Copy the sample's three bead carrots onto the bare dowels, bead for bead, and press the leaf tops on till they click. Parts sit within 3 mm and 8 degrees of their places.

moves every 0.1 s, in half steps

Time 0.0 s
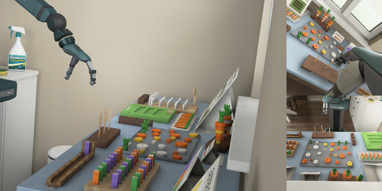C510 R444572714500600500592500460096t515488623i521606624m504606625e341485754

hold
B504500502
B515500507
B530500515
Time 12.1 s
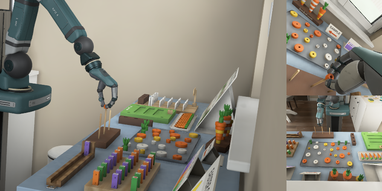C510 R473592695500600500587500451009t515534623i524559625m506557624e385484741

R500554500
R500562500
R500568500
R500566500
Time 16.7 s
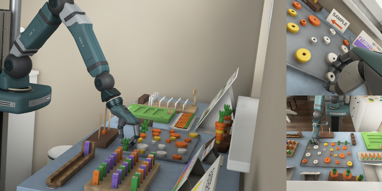C510 R496621679500600500586500449019t515530624i525565626m506564626e420501720

Rt501502499i499500499m500500498
Rt501507497i499497498m500497497
Rm500496498
Rt501508498i499493499m500494499
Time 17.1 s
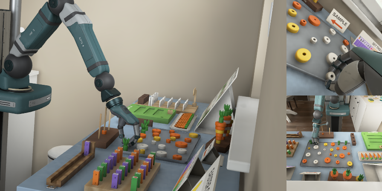C510 R496621680500600500586500449018t516532623i524565625m506565624e420501720

hold
hold
Rt500506499i499494498
Rm500495498
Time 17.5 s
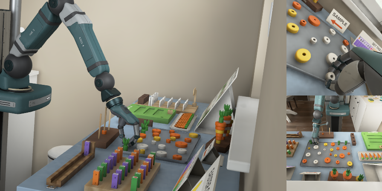C510 R496621680500600500586500449016t516533623i524564625m506564625e420501720

hold
hold
R498500501
R498496501
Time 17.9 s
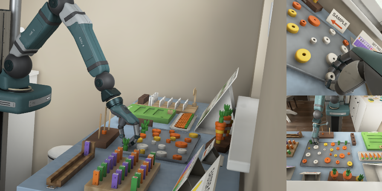C510 R496620680500600500586500449016t515533623i524564625m506564625e420501720

R498492501
R498490501
R498488501t501507498
R498486501
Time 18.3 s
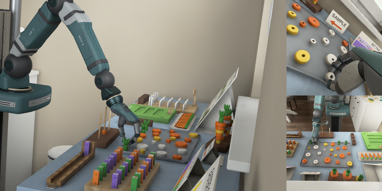C510 R496619680500600500586500449016t515533623i524564625m506564625e419500721

R497488499
Rt501509498i499494499m500494498
hold
hold
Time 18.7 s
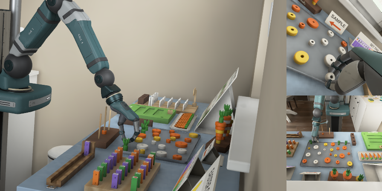C510 R496617680500600500586500449016t515532623i524563625m506563624e418499721

R500480500
R499456503
R490430508501500502500
R478416515501500504500
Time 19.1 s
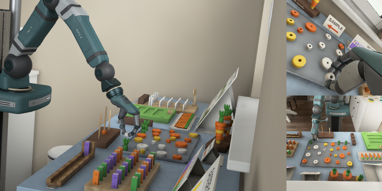C510 R495609680500600500586500449015t515532624i524563625m506563624e413496724

R463414525504500505500
R451420534504500505500
R442428540503498507500
R438436544503498507500
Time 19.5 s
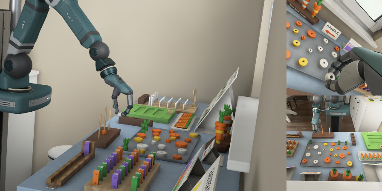C510 R487594686497600502586503450015t515532624i524563625m506563624e398488733

R436446544505498507500
R438460544505498509500
R456488530
R478514515
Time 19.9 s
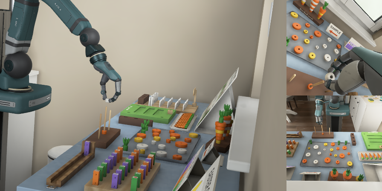C510 R473584695493600504587508451015t515532624i524563625m506563624e385484741

R493518505
hold
R500500500501500502500
R500500500
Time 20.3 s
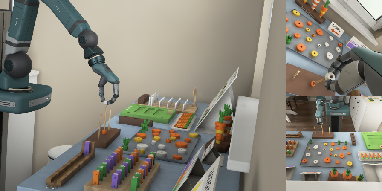C510 R473586696492600505587510451015t515532624i524563625m506563624e385484741

hold
R500500500
R502502499
R502504499
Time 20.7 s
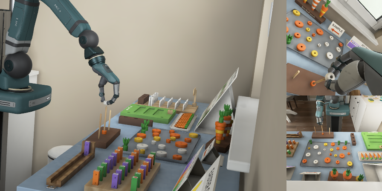C510 R473587696491600505587510451015t515532624i524563625m506563624e386484741

R502506499
R500506500
R500508500
R500508500
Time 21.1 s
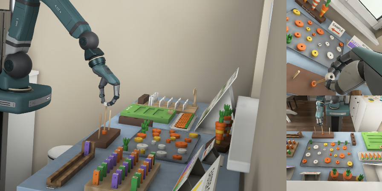C510 R473588696491600505587510451015t515532624i524563625m506563624e386484740

R500510500
R500508500
hold
R500502500
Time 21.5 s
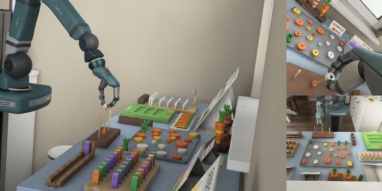C510 R473590696491600505587510451015t515532624i524563625m506563624e387484740

hold
hold
R500516500
R500534500
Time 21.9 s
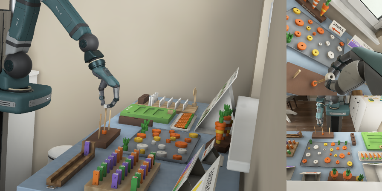C510 R473591696491600505587510451015t515532624i524563625m506563624e388485739

R500554500
R500564500
R500566500
R500564500
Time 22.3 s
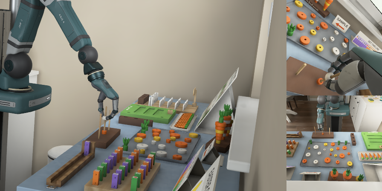C510 R473601696491599505587510451015t515532624i524563625m506563624e395487735

R500552500
R500538500
R498520501
hold
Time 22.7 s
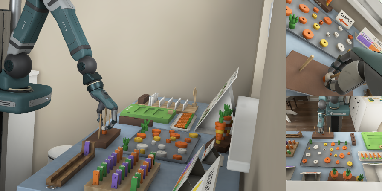C510 R473611696491599505587510451015t515532624i524563625m506563624e401489732

hold
hold
R500502500t501508498i500497499m500496499
Rt500503500i500499500m500499500
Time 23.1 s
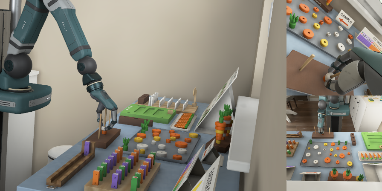C510 R473612696491600505587510451016t515532624i524563625m507563625e401489732

R500502500t500499500i500501500m500501500
R500498500t500497500i500503500m500503500
R500476500t500495500i500505500m500505500
R500450500t500493500i500506500m500506500
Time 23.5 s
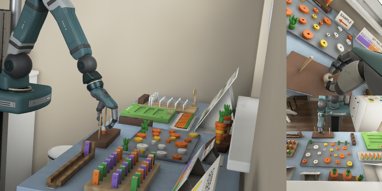C510 R473609696491600505587510451024t515528624i524567625m507567625e400488732

R500420500m500504500
R502402499500500500500i500502500
R511398502500498500500
R526410507500496500500
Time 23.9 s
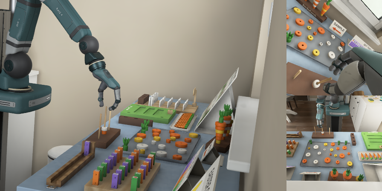C510 R474592696492600504587509452031t515524624i524570625m507570625e389485739

R559450514499490498500
R590492521499486498500
R606522523499484498500
R607528527499486496500
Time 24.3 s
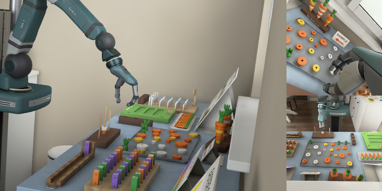C510 R492588699492600503592508461031t515524624i524570625m507570625e397487737

R605530528498486494500
R605532528498488494500
R607534527500488496500
R605532528500490494500
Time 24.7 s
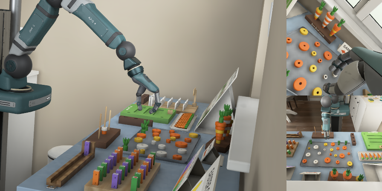C510 R514594704494600502595506469031t515524624i524570625m507570625e414494733

R605532528500490494500
R604532526498490494500
R604532526498490494500
R604532526500492494500
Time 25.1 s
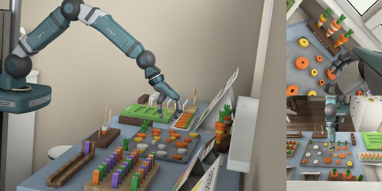C510 R536600709497600500597503476031t515524624i524570625m507570625e430505732

R603532527500494494500
R597534524500494494500
R578532519499494496500
R554528513499496496500
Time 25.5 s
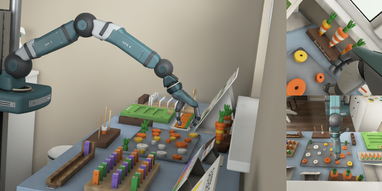C510 R552606713498600500598502479031t515524624i524570625m507570625e444520732

R526518507
hold
hold
hold
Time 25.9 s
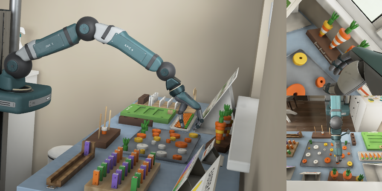C510 R556608714500600500598500480031t515524624i524570625m507570625e446524732

R502518499
R504536499
R504548499
R502548499
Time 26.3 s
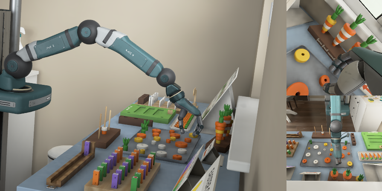C510 R556616714500600500598500480031t515524624i524570625m507570625e448527732

R500540500
R498530501
R500514500
R500504500
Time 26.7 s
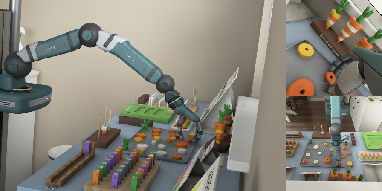C510 R556621714500600500598500480031t515524624i524570625m507570625e449529732

R500500500
hold
Rt500505500i500495500m500496500
hold
Ri500495500m500496500
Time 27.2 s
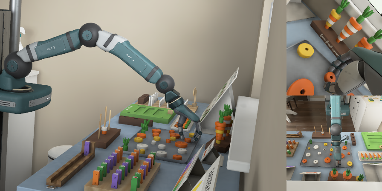C510 R556621714500600500598500480024t515527624i524566626m507567625e449529732

Rt500504500i500495500m500496500
Rt500502500i499498500m500499500
Rt501507498i499497499m500498499
Rt501512497i499495498m500496498
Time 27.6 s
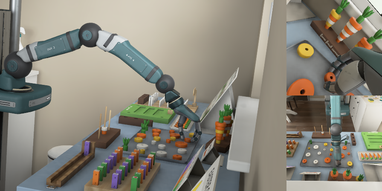C510 R556621714500600500598500480022t515528624i524565626m507566625e449529732

Rt501512496
Rt501512497i499493498m499494498
hold
hold
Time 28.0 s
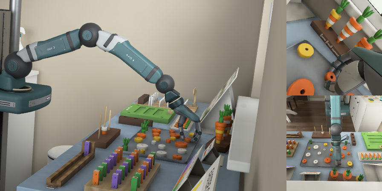C510 R556621714500600500598500480020t516530624i524565625m506565625e449529732

R491476499m500494498
R479454495
R448440488500504500500
R417444481500506500500
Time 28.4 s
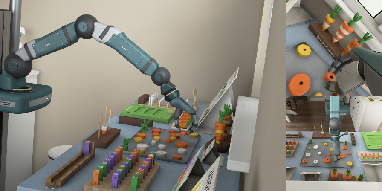C510 R549612712500600500598500478020t516529624i524565625m506565625e445522732

R399448477500508500500
R394456477501508502500
R394460475501508502500
R392460476501508502500
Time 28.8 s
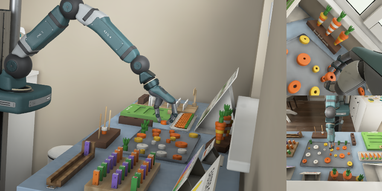C510 R527603708501600500596499473020t516529624i524564625m506565625e429504732

R391460474501510502500
R391462474501510504500
R391462474501512504500t500512497
R391460474501512502500
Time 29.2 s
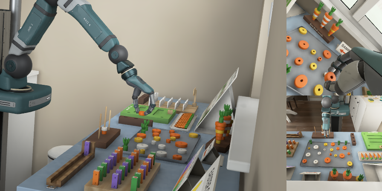C510 R505594703501600500594499465020t515529624i524564625m506565625e411492734

R390460472501512502500
R390462472501514502500
R391466474501514502500
R396470474501514502500
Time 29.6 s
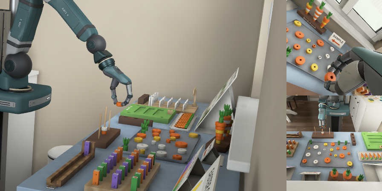C510 R485588699501600500590499457020t515529624i524564625m506565625e391485739

R419488478501512502500
R444504483501510502500
R472510487
hold
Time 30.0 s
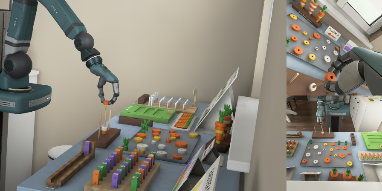C510 R473587696501600500587500451020t515529624i524564625m506565625e383484742

hold
hold
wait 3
R500502500
R500504500
